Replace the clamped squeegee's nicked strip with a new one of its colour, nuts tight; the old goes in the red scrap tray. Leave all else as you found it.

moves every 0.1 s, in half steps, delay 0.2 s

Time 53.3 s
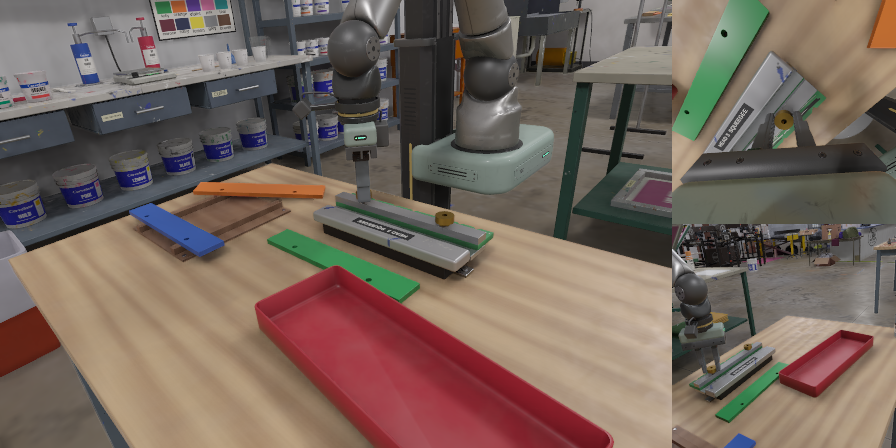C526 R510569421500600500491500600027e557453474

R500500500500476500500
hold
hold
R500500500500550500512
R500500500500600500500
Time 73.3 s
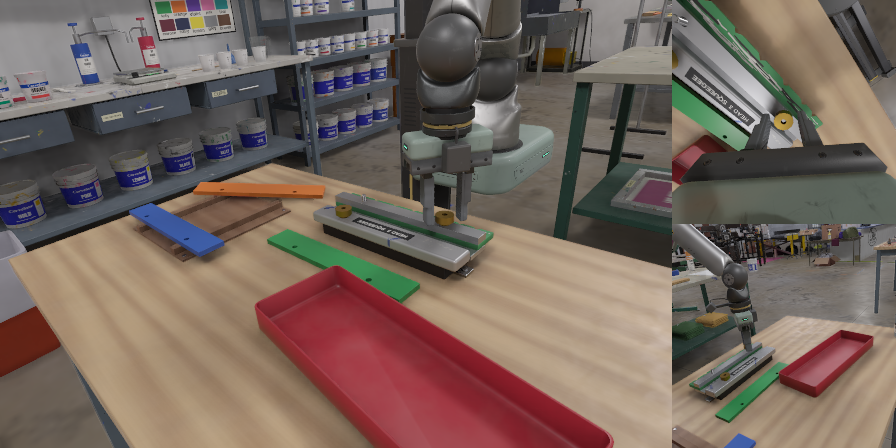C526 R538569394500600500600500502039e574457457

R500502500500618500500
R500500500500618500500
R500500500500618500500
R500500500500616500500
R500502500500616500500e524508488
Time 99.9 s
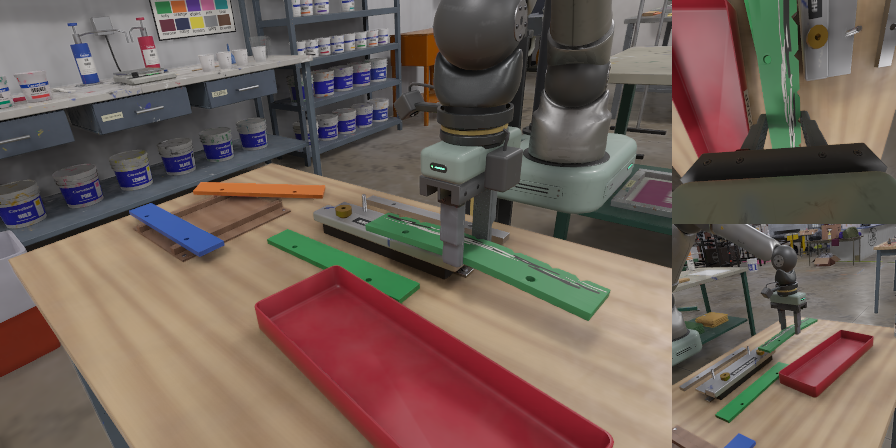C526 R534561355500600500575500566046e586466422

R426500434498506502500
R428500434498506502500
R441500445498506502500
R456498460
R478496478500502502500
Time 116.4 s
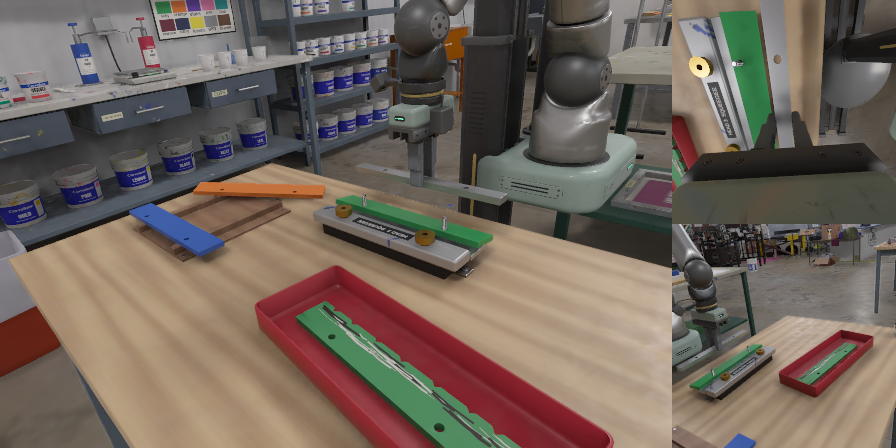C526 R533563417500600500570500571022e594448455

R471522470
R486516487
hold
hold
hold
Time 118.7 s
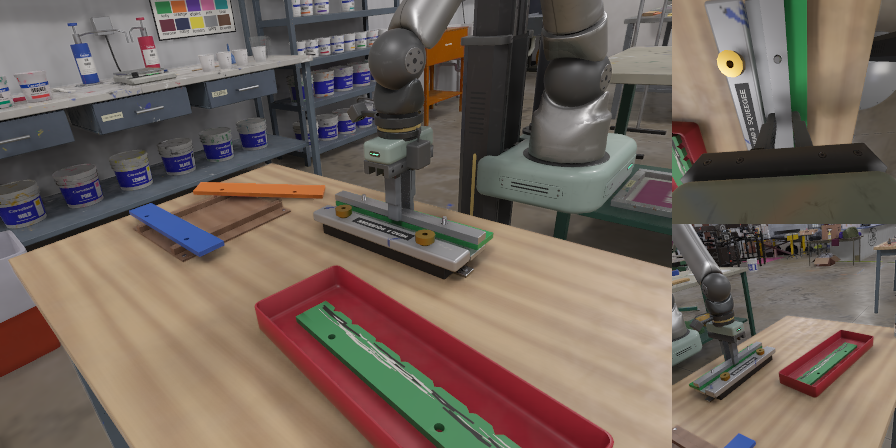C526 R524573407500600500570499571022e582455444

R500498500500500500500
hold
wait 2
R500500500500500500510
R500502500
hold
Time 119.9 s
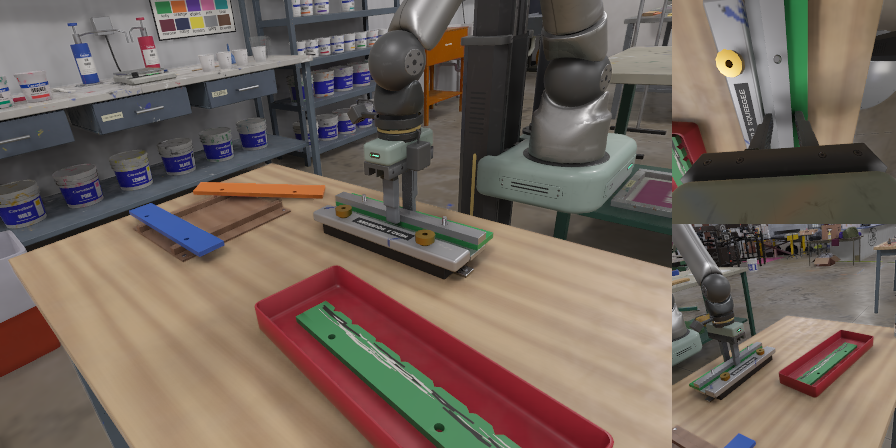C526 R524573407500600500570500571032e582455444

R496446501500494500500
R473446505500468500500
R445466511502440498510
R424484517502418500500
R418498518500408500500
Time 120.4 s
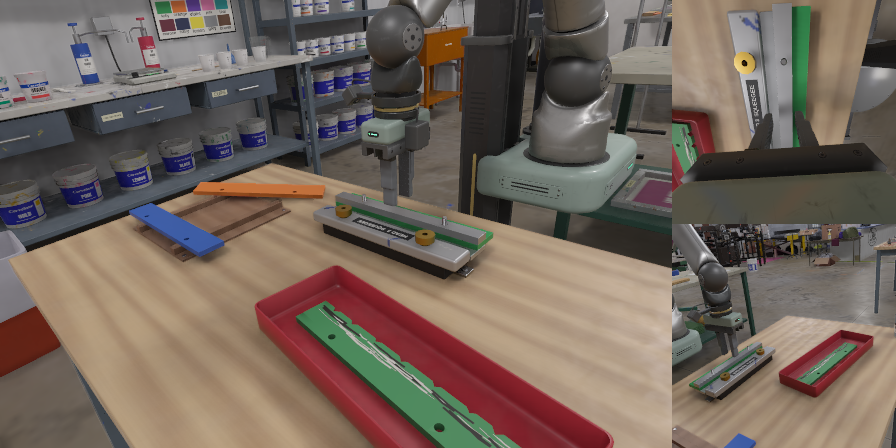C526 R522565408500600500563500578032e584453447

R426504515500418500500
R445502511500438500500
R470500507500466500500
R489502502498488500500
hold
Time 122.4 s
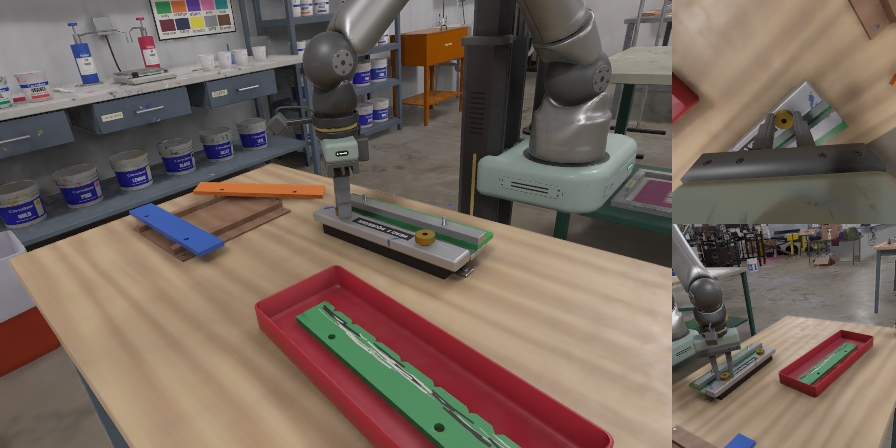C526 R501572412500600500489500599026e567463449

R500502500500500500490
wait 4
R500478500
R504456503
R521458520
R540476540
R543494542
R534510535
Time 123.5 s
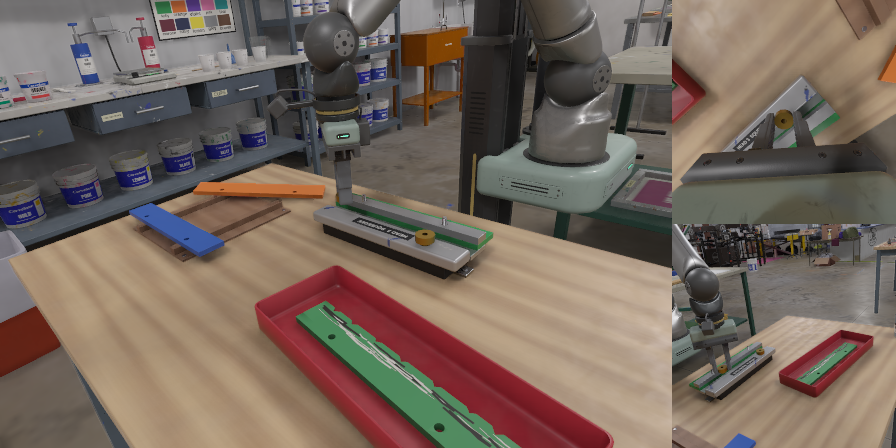C526 R503565414500600500489500599026e571459451

R519512520
hold
hold
hold
hold
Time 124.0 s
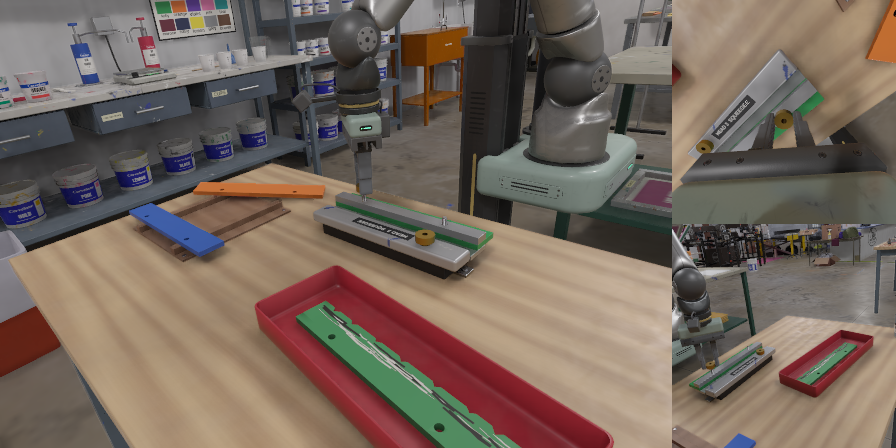C526 R511566421500600500489500599026e577455455

hold
R498502498
R500506498
R500510500
R500510502
R500510500
R500508500
R500506500
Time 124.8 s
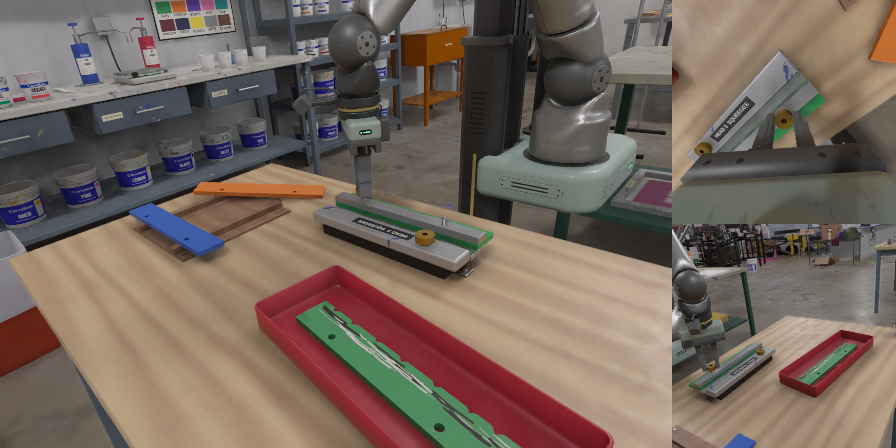C526 R510568421500600500489500599026e576456455

hold
hold
R500502500500528500500
R500502498500558500500
R500502498502580500500
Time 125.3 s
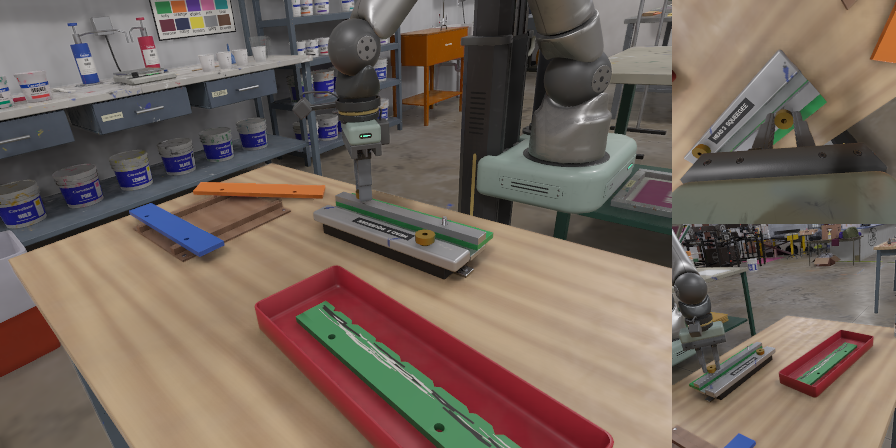C526 R510569421500600500492500600026e575456454

R500504498500596500500
R500504498500604500500
R500504498502608500500
R500504498500608500500
R500504498500606500500
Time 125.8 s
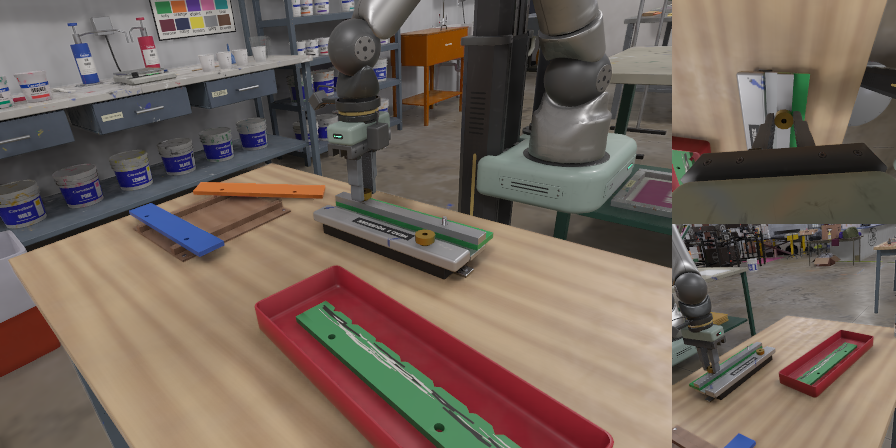C526 R510569421500600500569500572026e577456449

R500504498500606500500
R500504498500608500500
R500504498500608500500
R500504498500606500500
R500504500500606500500
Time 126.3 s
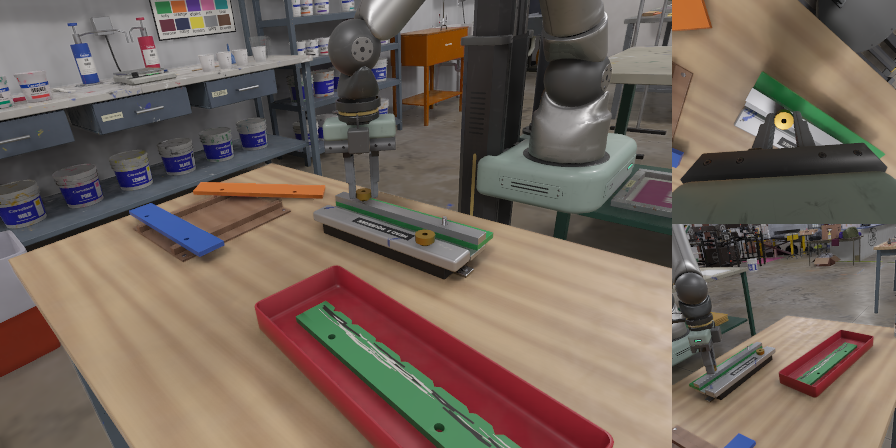C526 R510569421500600500598500480026e581457442

R500504500500608500500
R500504500500608500500
R500504500500606500500
R500504500500606500500
R500504500500606500500
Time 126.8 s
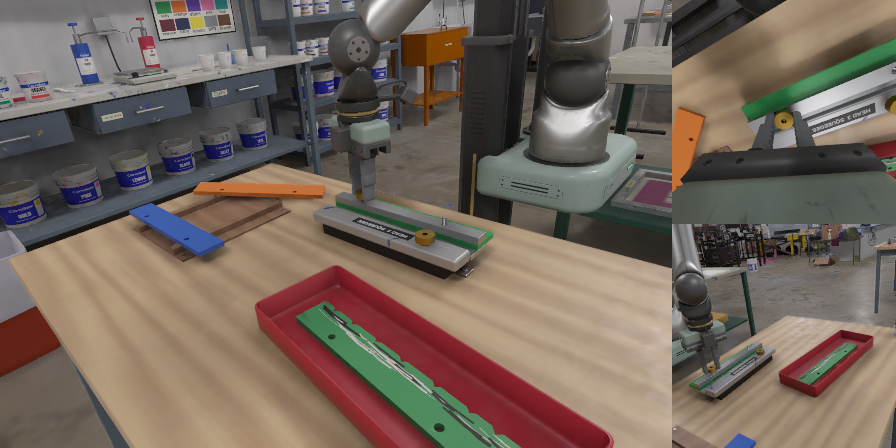C526 R510569421500600500535500406026e584459435

R500504500500608500500
R500504500500608500500
R500504500500606500500
R500504500500608500500
R500504500502608500500
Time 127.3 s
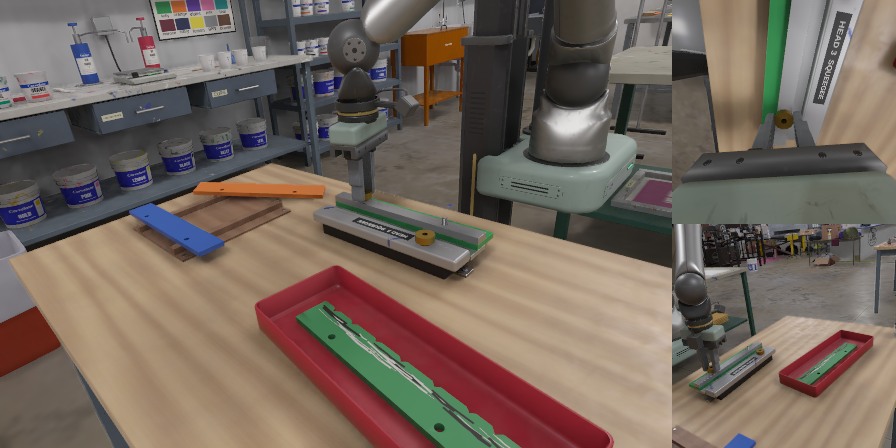C526 R510569421500600500440500420026e587463426

R500504500502606500500
R500504500500606500500
R500504500500608500500
R500504500502608500500
R500504500502600500500
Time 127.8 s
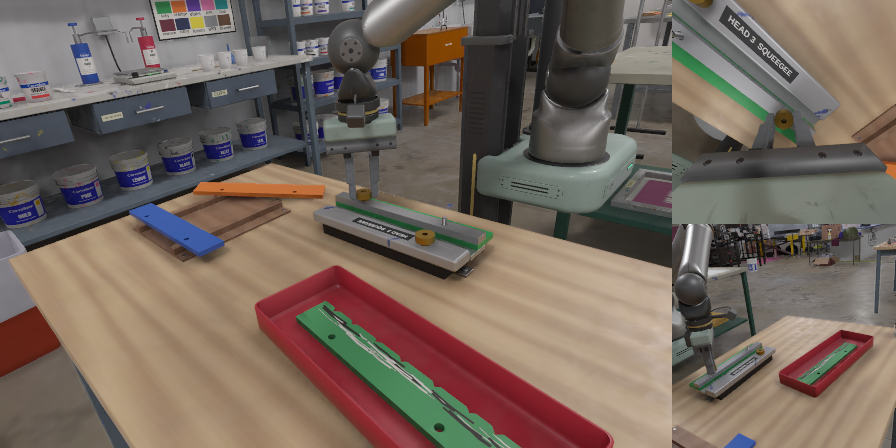C526 R510569421500600500400500508026e590469416

R500504500500562500500
R500504500500522500500
hold
hold
R500500500
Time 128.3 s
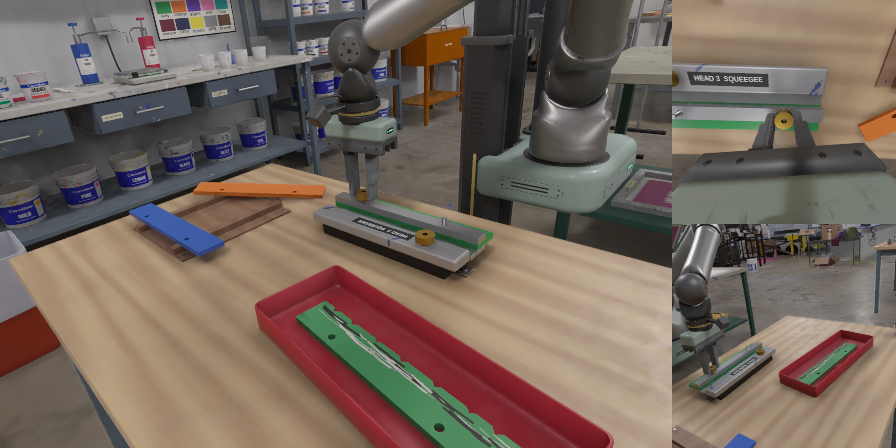C526 R510569421500600500421500562026e592474409

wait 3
R500502500500450500513
R500504500500400500500
R500502502500384500500
R500500500500384500500
R500498500500382500500
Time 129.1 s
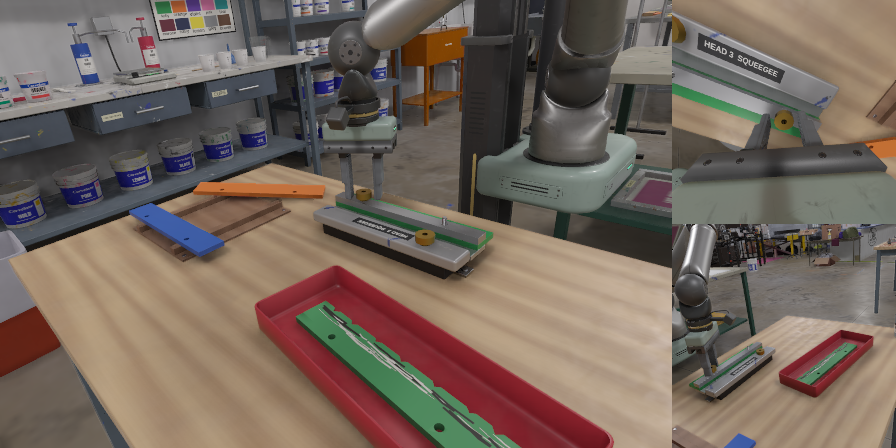C526 R510569421500600500402500518039e591471413

R500498500500382500500
R500500500500382500500
R500500498500382500500
R500498498500384500500
R500498500500384500500
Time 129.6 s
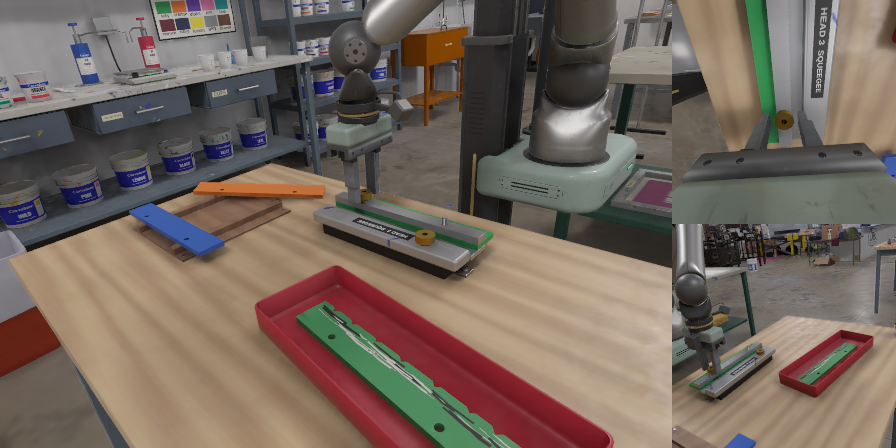C526 R510569421500600500441500419039e588463425

R500500500500382498500
R500500500500382498500
R500500500500382500500
R500500500500384500500
R500500500500384500500
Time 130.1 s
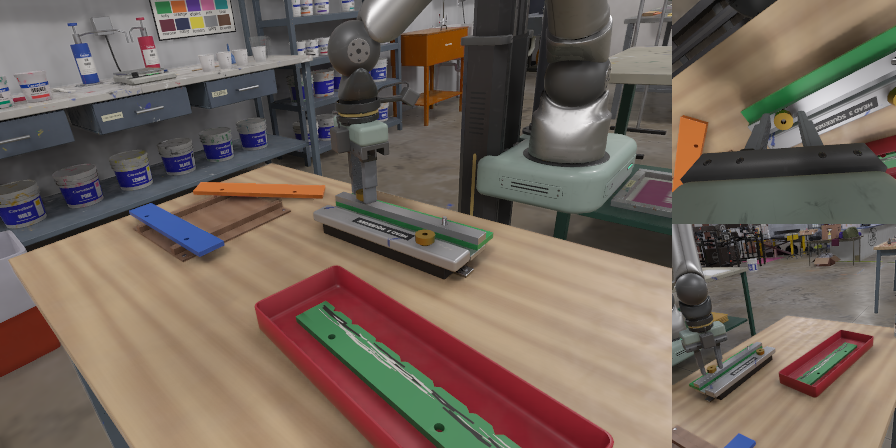C526 R510569421500600500547500412039e584459435

R500500500500382500500
R500500500500382500500
R500500500500382500500
R500500500500382500500
R500500500500384500500
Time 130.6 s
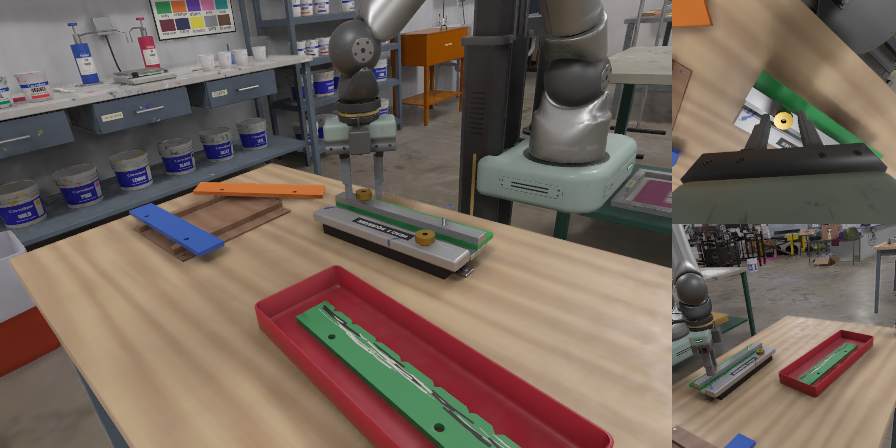C526 R510569421500600500600500503039e580457443

R500500500500384500500
R500500502500382500500
R500500500500382500500
R500500500500400500461
R500500500500482500500
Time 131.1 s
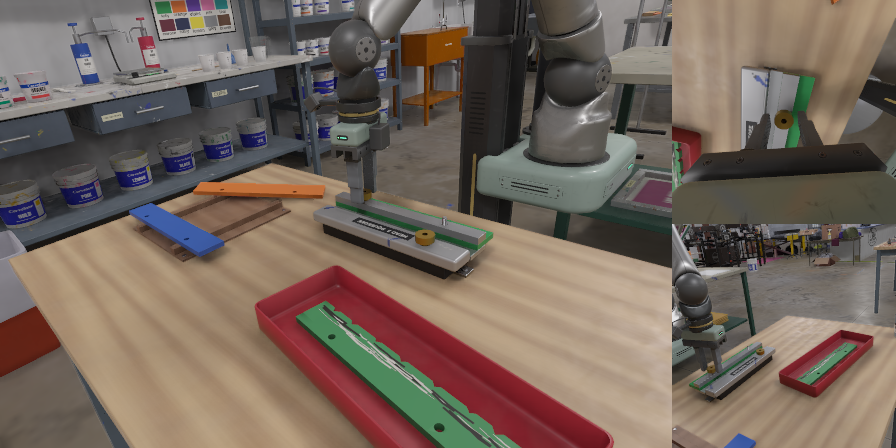C526 R510569421500600500540500591039e577456450

R500500500500570500500
R500502500500610500500
R500502500500618500500
R500500500500618500500
R500500500500618500500
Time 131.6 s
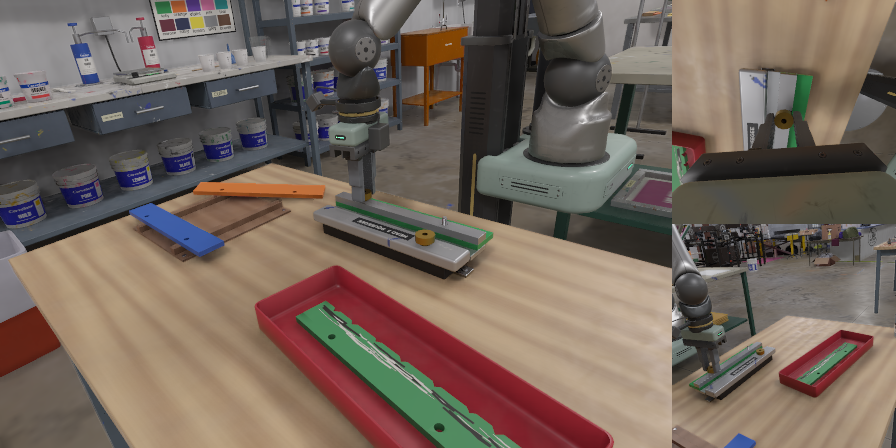C526 R510569421500600500565500576026e577456450

R500500500500618500500
R500502500500618500500
R500502500500618500500
R500502500500618500500
R500502500500618500500
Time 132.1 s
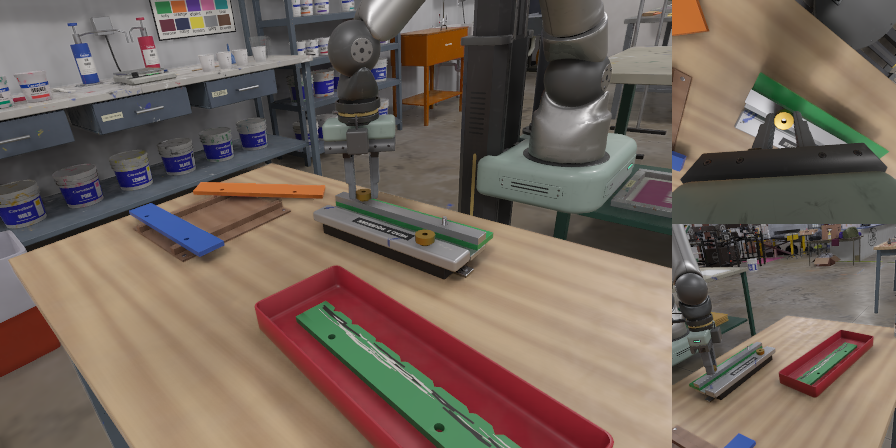C526 R510569421500600500597500475026e580457442

R500502500500618500500
R500502500500618500500
R500502500500618500500
R500502500500616500500
R500502500500616500500
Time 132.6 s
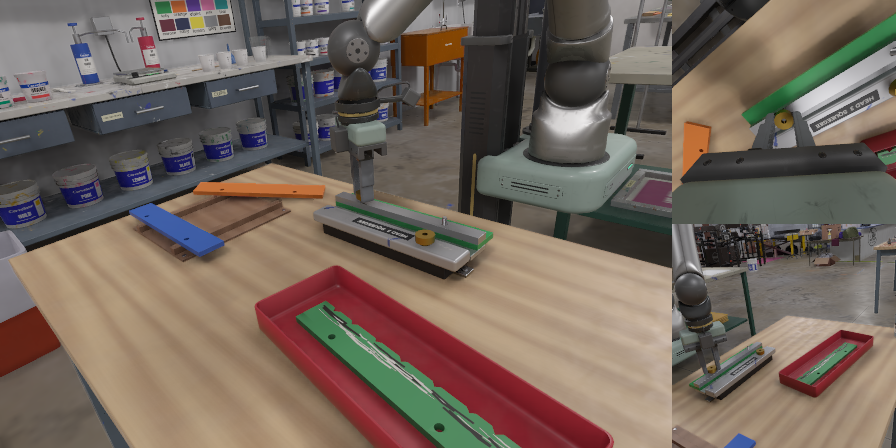C526 R510569421500600500519500402026e584459434

R500502500500618500500
R500502500502618500500
R500502500502618500500
R500502498500618500500
R500502498500618500500
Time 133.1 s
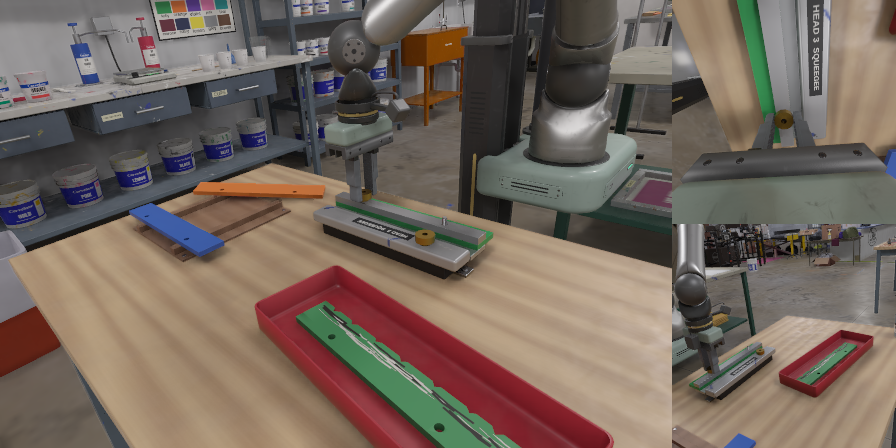C526 R510569421500600500420500440026e588464424

R500502498500616500500
R500502500500616500500
R500502500500610500500
R500502498500568500500
R500502498500524500500
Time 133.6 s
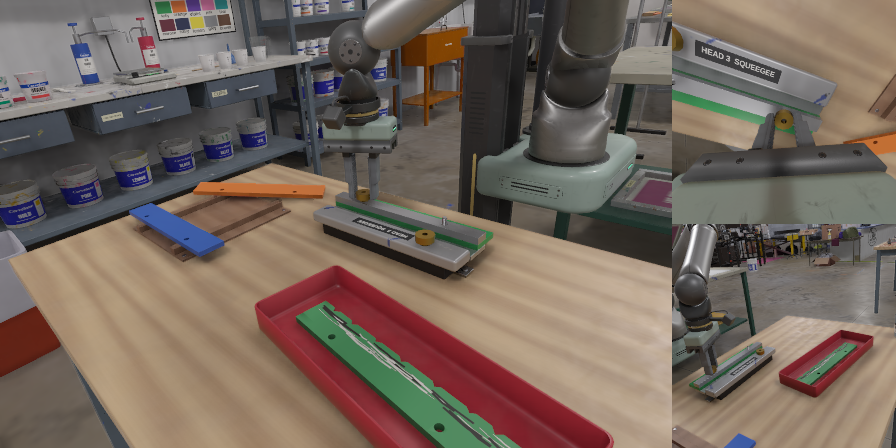C526 R510569421500600500411500545026e592471412

hold
hold
R500500500500500500500
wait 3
R500500500500448500513
R500502498500398500500
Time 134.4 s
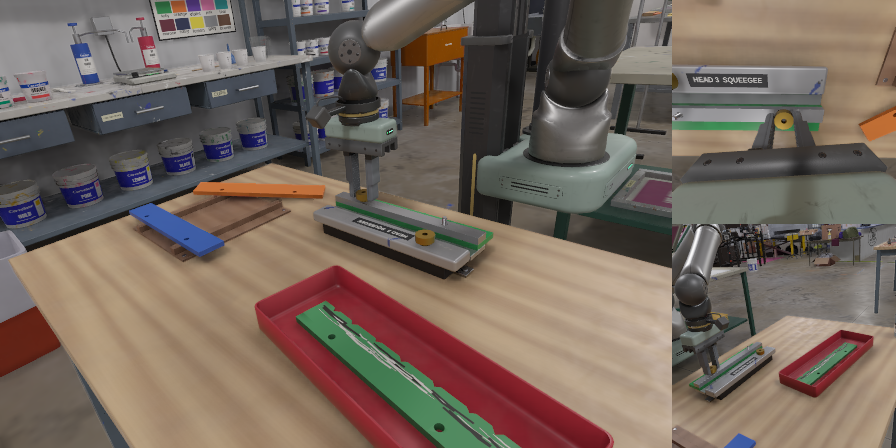C526 R510569421500600500422500563026e592474409

R500502498500382500500
R500500500500382500500
R500498502500382500500
R500498500500382500500
R500500500500382500500
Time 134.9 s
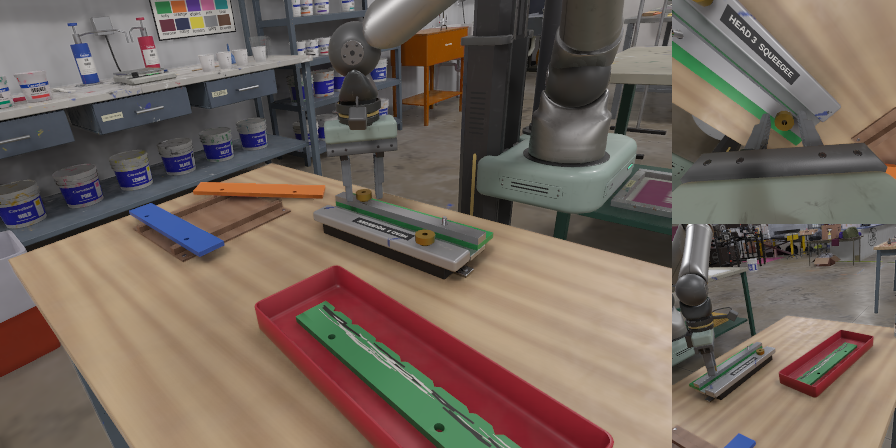C526 R510569421500600500401500485039e590467418

R500500500500382500500
R500500500500382500500
R500500500500384500500
R500500500500384500500
R500500500500382500500
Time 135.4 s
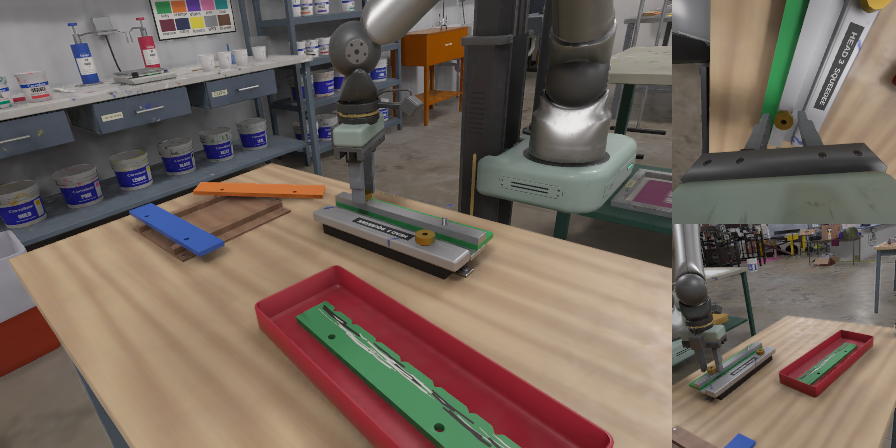C526 R510569421500600500471500404039e586461429

R500500500502382500500
R500498500500382500500
R500500500500384498500
R500500500500384500500
R500500500500382500500
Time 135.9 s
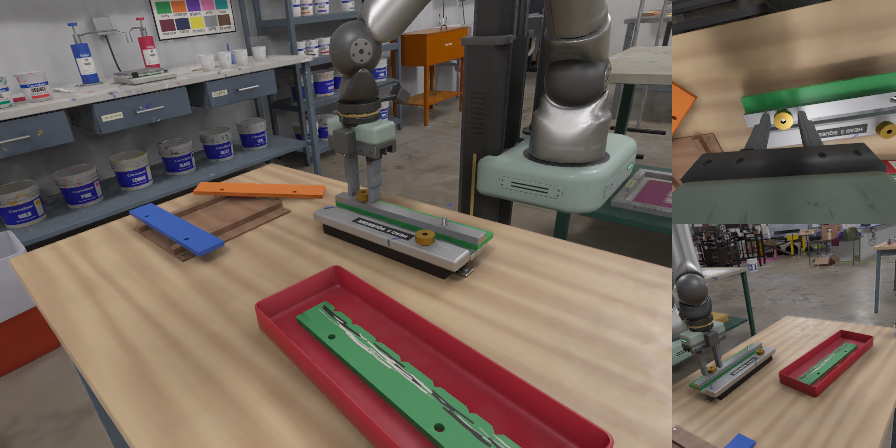C526 R510569421500600500573500432039e582458438

R500500502500382500500
R500500500500382500500
R500500500500382500500
R500500500500384500500
R500500500500384500500
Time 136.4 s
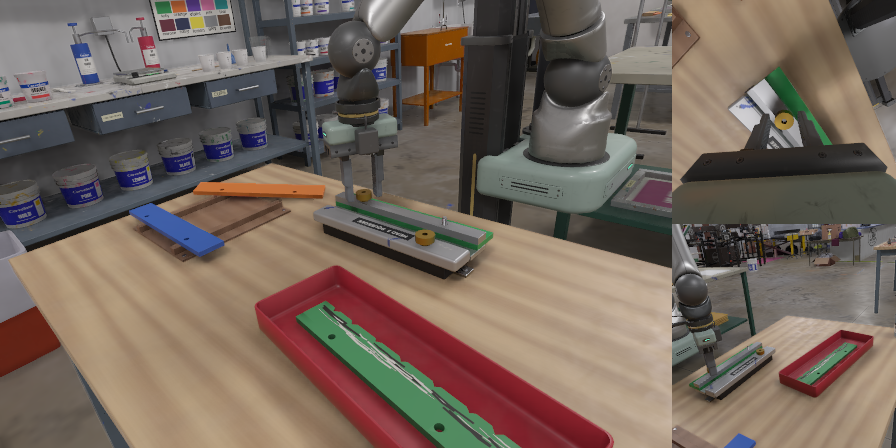C526 R510569421500600500593500536039e579457446

R500500500500382500500
R500500500500398500461
R500500500500482500500
R500500500500570500500
R500500500500610500500
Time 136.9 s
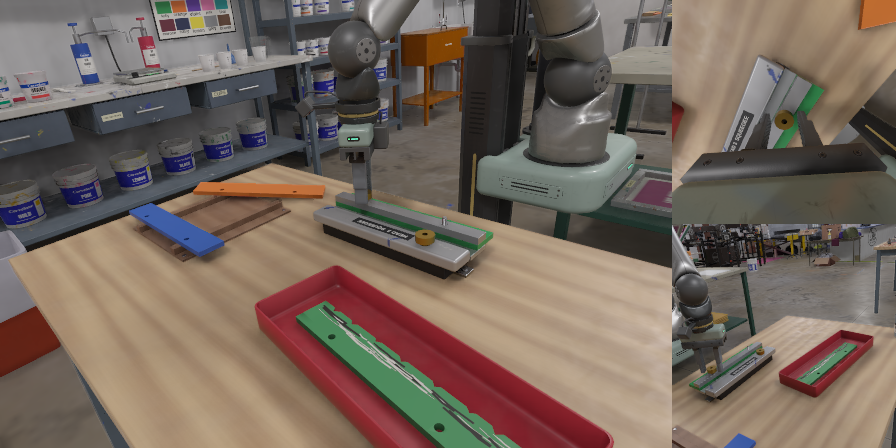C526 R510569421500600500513500599027e575456453

R500500500500618500500
R500500500500618500500
R500500500500618500500
R500500500500618500500
R500500500500618500500
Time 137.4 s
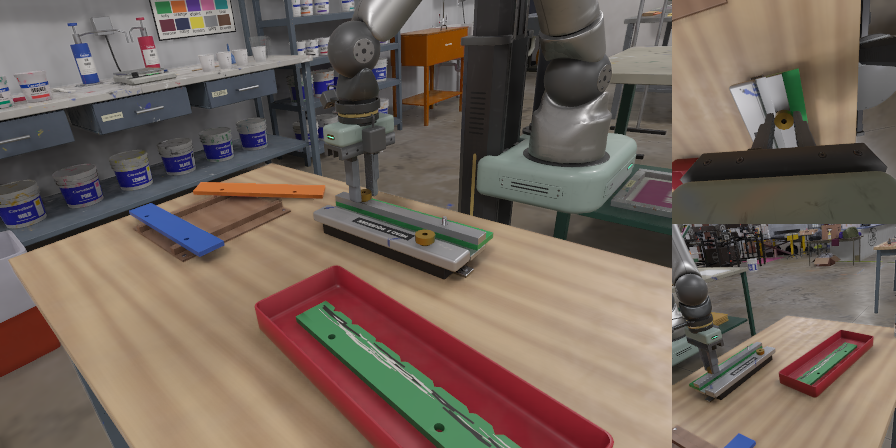C526 R510569421500600500586500551026e578457447

R500500500500618500500
R500500500502618500500
R500500500502618500500
R500500500500618500500
R500500500500616500500
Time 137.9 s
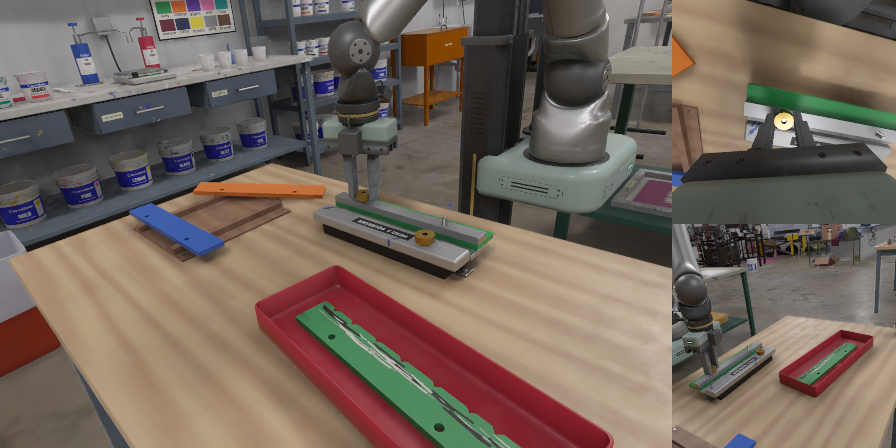C526 R510569421500600500583500444026e582458439

R500500500502616500500
R500500500502618500500
R500500500502618500500
R500500500502616500500
R500500500502618500500
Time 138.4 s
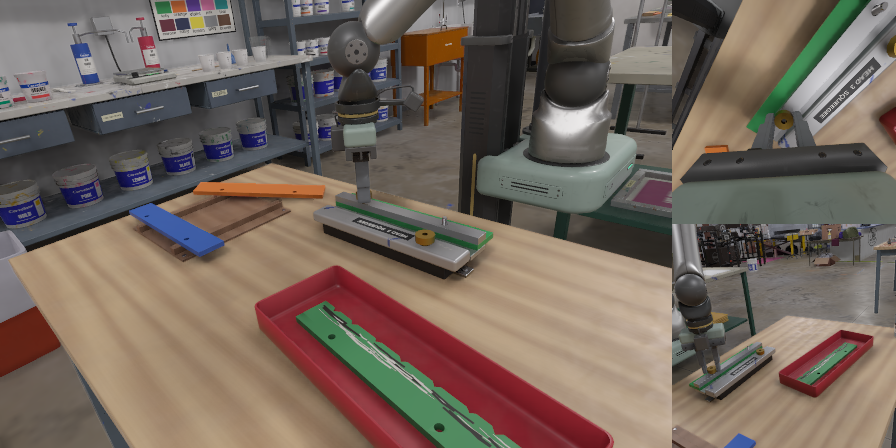C526 R510569421500600500486500401026e585461430

R500500500502618500500
R500500500502618500500
R500500500502616500500
R500500500500616500500
R500500500500618500500
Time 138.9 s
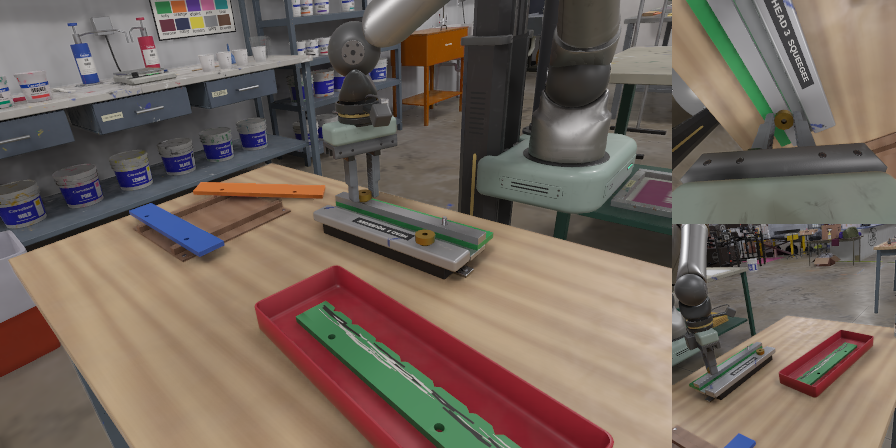C526 R510569421500600500405500470026e589466419

R500500500500610500500
R500500500500568500500
hold
R500500500500504500500
hold
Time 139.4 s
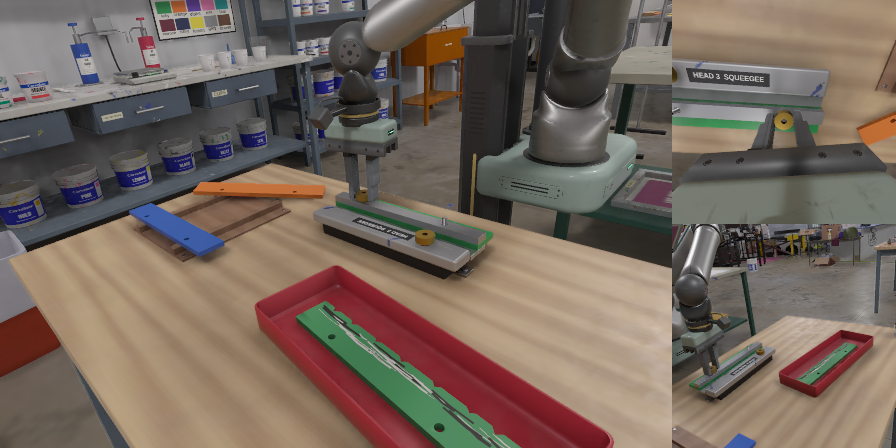C526 R510569421500600500421500561026e592474409

hold
R500500500500450500512
R500500500500400500500
R500500500502382500500
R500500500502382500500
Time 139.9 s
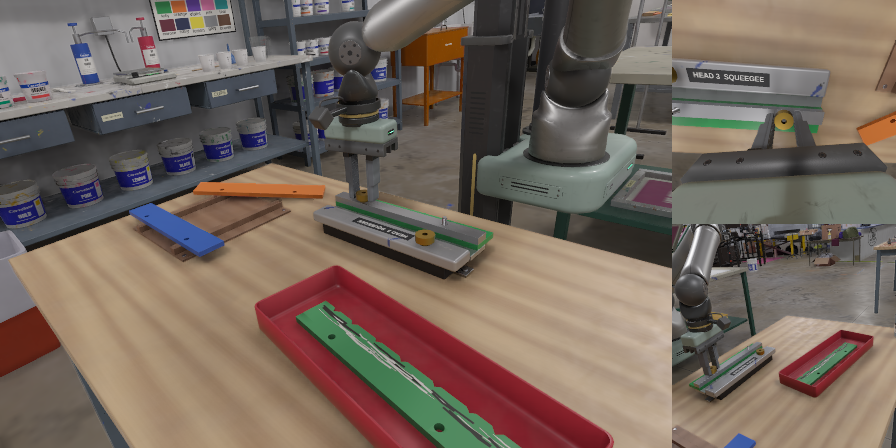C526 R510569421500600500413500550037e592473411

R500500500500382500500
R500500500500382498500
R500500500500382498500
R500500500500382500500
R500498500500382500500
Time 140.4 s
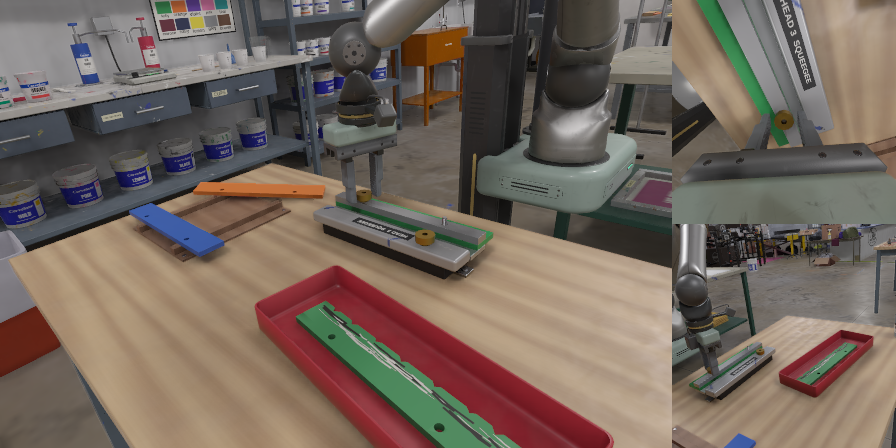C526 R510570421500600501417500444038e588465422

R500500498500384500500
R500500500500384500500
R502498500500382498500
R500500500500382498500
R500500500500382500500
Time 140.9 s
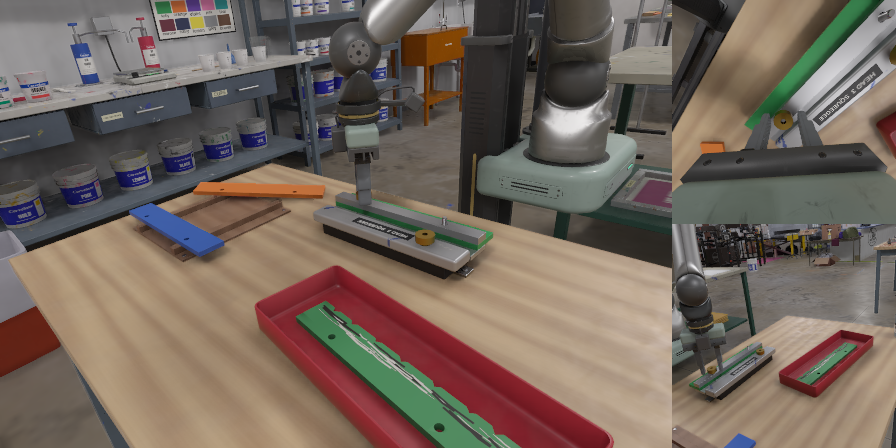C526 R510570421499600500515500401038e584460433

R500500500500384500500
R500500500500384500500
R500500500500382500500
R500500502500382500500
R500500500500382500500
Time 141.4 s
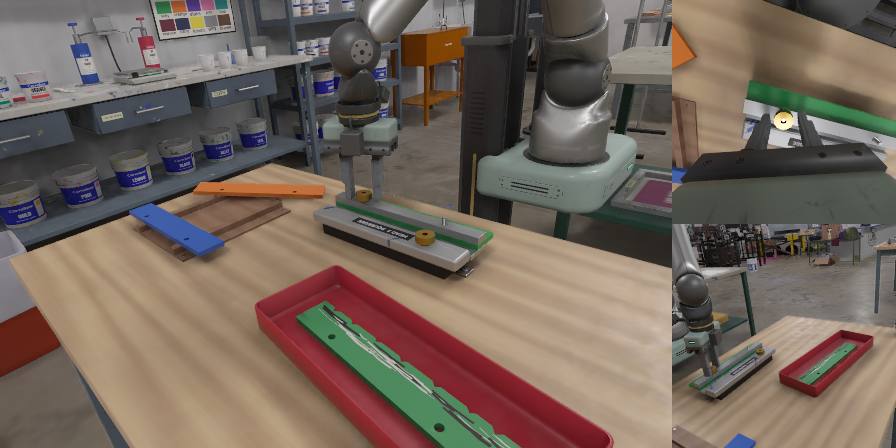C526 R510570421500600500595500470038e580457442

R500500500500382500500
R500500500500384500500
R500500500500384500500
R500500500500382500500
R500500500500398500462
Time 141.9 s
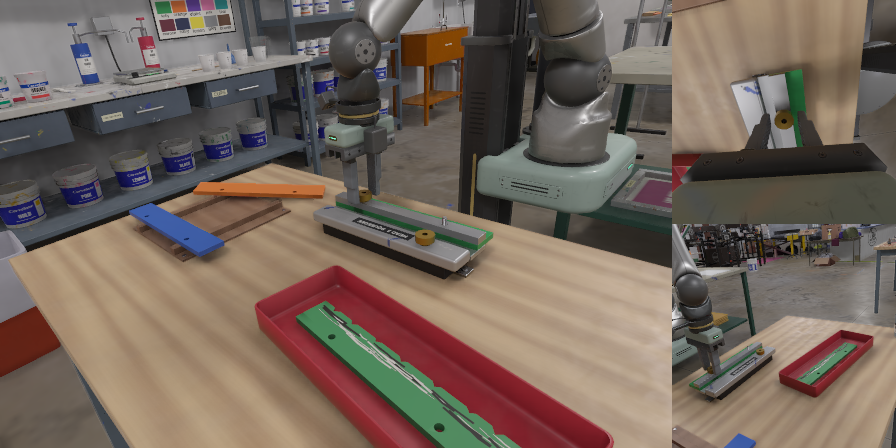C526 R510570421500600500569500573038e577456449

R500500500500482500500
R500500500500572500500
R500500500500610500500
R500500500500618500500
R500500500500618500500
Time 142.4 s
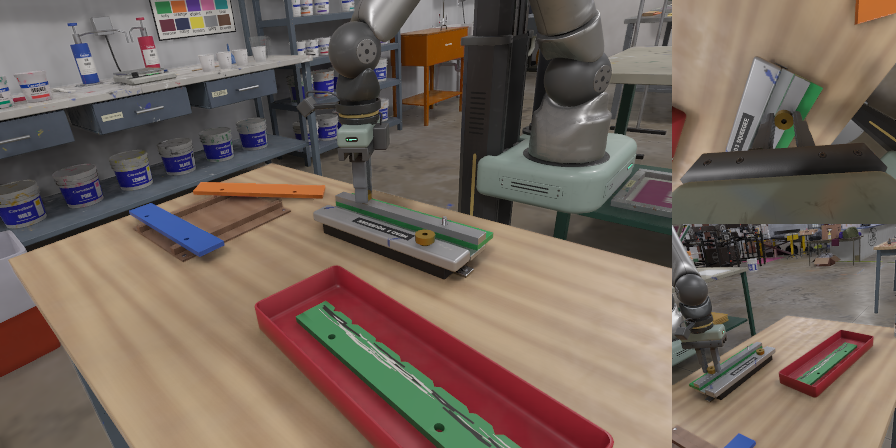C526 R510570421500600500536500593025e576456451

R500500500500618500500
R500500500500618500500
R500500500500618500500
R500500500500618500500
R500500500500618500500
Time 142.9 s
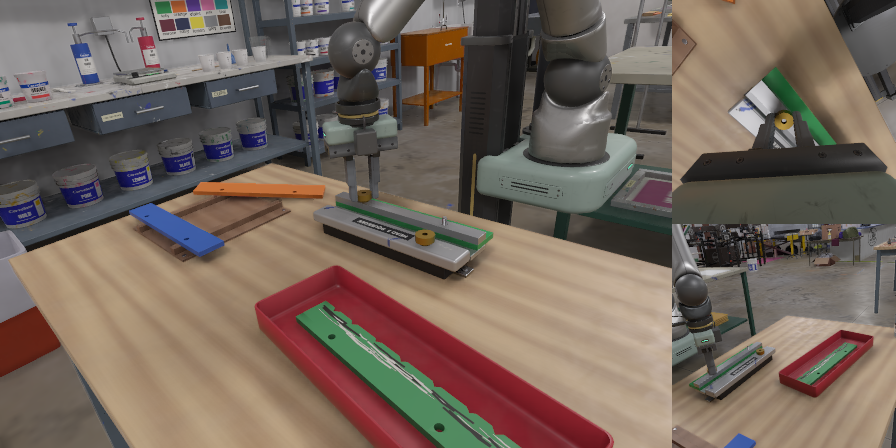C526 R510570421500600500600500508025e579457444

R500500500500618500500
R500500500500618500500
R500500500500616500500
R500500500500616500500
R500500500500618500500
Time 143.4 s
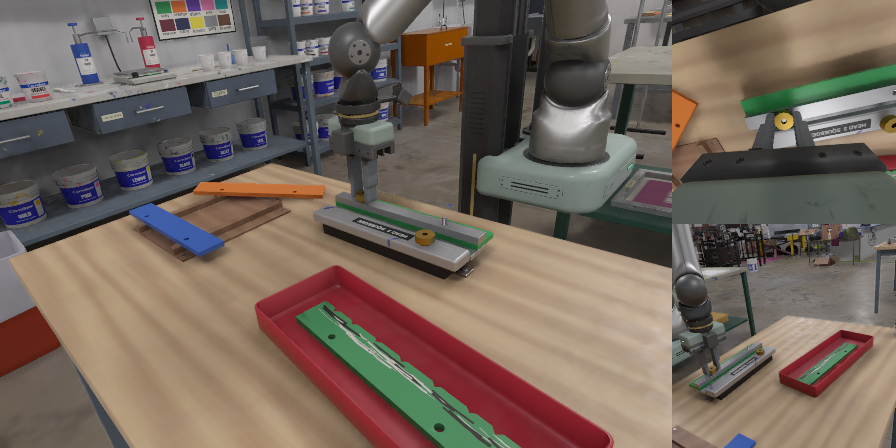C526 R510570421500600500550500414025e583459436

R500500500500618500500
R500500500500620500500
R500500500500456500500
hold
hold
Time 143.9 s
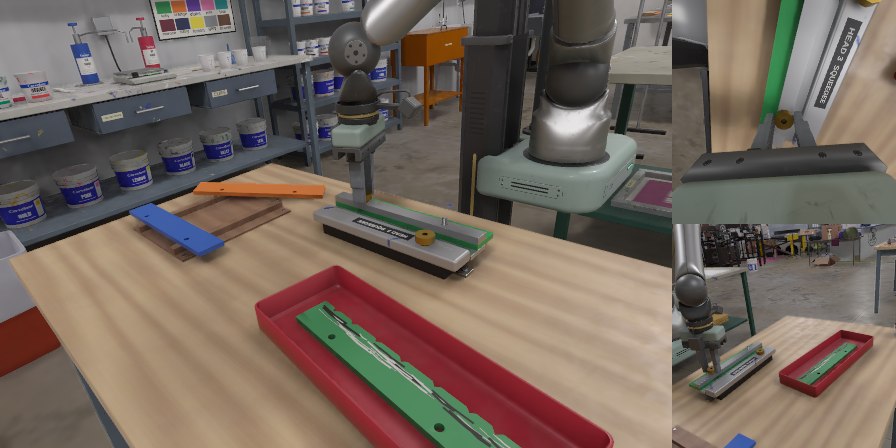C526 R510570421500600500447500415028e587463426

hold
hold
R502500500500522500500
R502500500500542500500
R500500500500536500500
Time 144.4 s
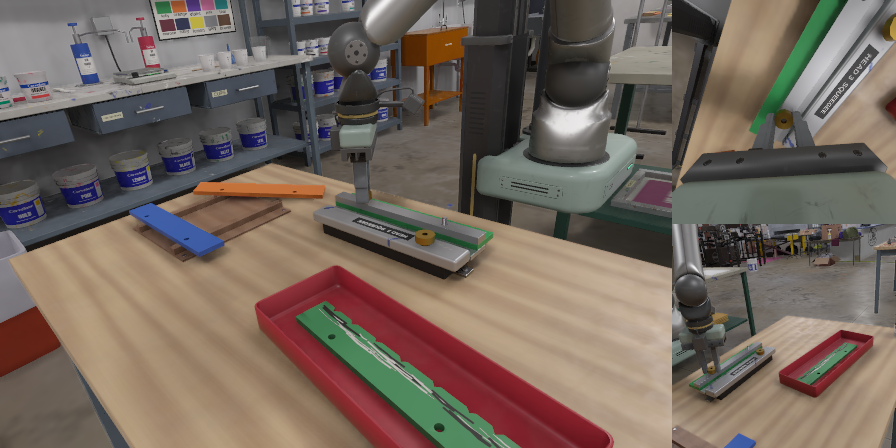C526 R510570421500600500485500401025e585461430

hold
hold
R500500500500504500513
hold
R500500500500504500500
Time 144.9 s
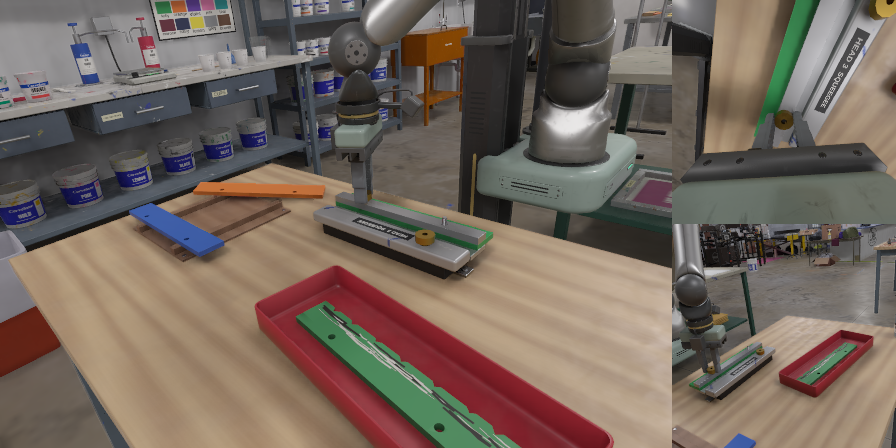C526 R510570421500600500467500406026e586462428

hold
hold
hold
R500490500500472500500
R500480500500440500500
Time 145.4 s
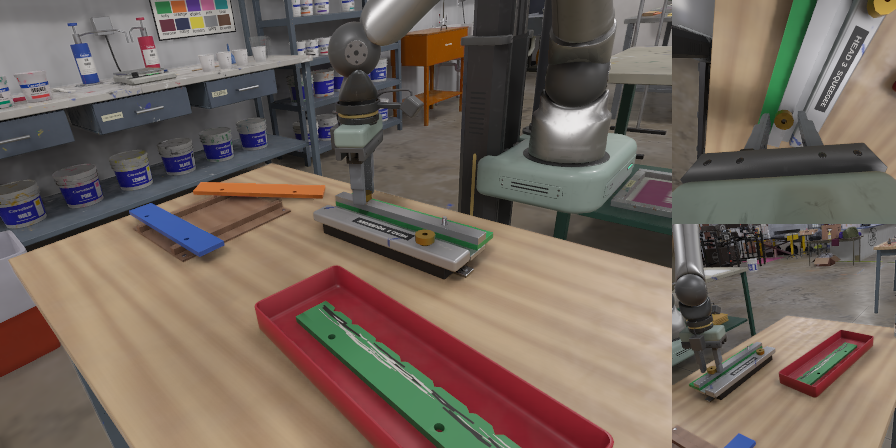C526 R510570421500600500465500406039e586462428

R503470496500414500500
R506466487500398500500
R513474474500390500500
R519490461500388500500
R522498455500388500500
